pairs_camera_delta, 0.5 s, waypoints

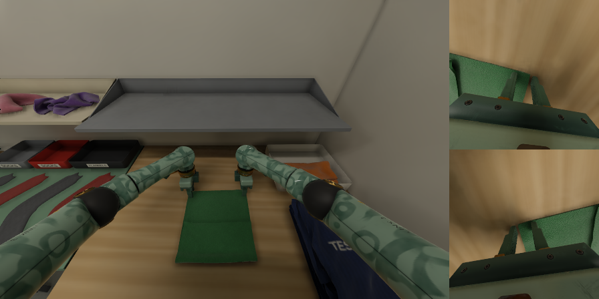R 88 191 699, 1 82 58, 2 58 -82, 30. L -154 196 692, 1 82 58, -3 -57 82, 30. Base. Head 0 40. Camera 610, 0 -77 -64

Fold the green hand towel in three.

R: position x=+0 y=+1 z=-2 rotation rx=+0.9 ry=+0.1 rz=-0.1 grip=-30 | L: position x=+0 y=-1 z=-3 rotation rx=+0.1 ry=+0.0 rz=+0.0 grip=-30 | base forward=+0 left=+1 turn_left=+0.0 | head pan=-0.2 tilt=+0.0
